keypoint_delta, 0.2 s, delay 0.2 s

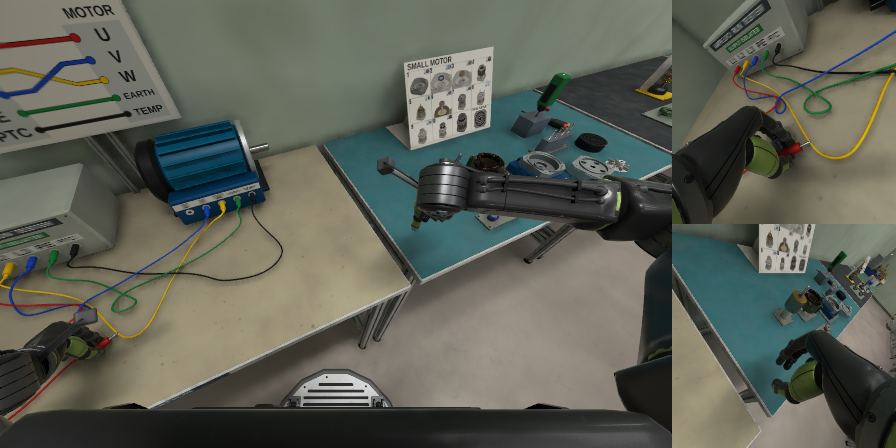R 195 440 359, -6 100 5, 62 0 78, 21, tips 15 28 124, 24 65 125, 6 65 125, -10 40 66, -21 39 60. L -516 569 119, 1 100 8, 81 4 -58, 8, tips 14 -31 124, 25 -53 126, 6 -54 125, -9 -40 61, -21 -40 56. Base. Head 0 52. Camera 584, 0 78 62, 100 0 0

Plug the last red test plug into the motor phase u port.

R499500501t500500500i500500500m500500500r500500500l500501500 L499490501493500504506501494t502479493i497511496m500508496r499499495l500499497 B500500500
